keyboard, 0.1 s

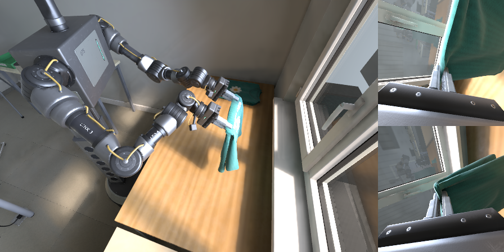R 145 539 469, 85 44 -30, -42 90 14, 8. L 204 538 641, 85 43 -29, -41 90 14, 7. Base. Camera 963, -3 75 66, 100 3 0

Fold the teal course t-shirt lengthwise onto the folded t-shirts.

L> x2
